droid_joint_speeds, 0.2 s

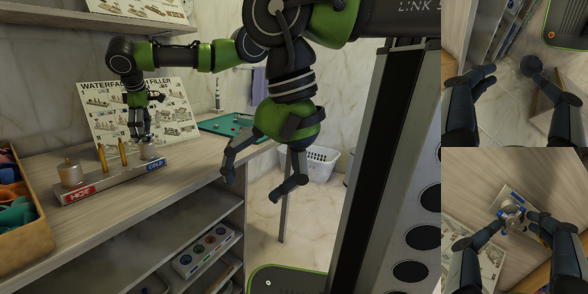R joints -24 25 68 -33 -99 -83, 576 -49 110, -5 11 -99, -23 97 12, 43, tips 0 -30 145, 12 28 146, -12 31 146. L joints 0 -44 136 0 -110 0, 210 221 132, 37 0 -93, -93 0 -37, 60, tips 0 39 145, 12 -38 146, -12 -38 146. Torso joints 768. Base. Camera 193 521 314, 21 -91 -36, -98 -22 -2

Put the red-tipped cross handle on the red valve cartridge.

[0.00, 0.00, 0.01, 0.00, 0.00, 0.00, 0.65, 0.000, 0.000, 0.000, 0.000, 0.000, 0.000, 0.000, -0.013, 0.000, 0.00, 0.00, 0.00, 0.00, 0.00, 0.00, 0.52, 0.000, 0.000, 0.000, 0.000, 0.000, 0.000, 0.000, 0.000, 0.000, 0.000, 0.000, 0.000, 0.00]
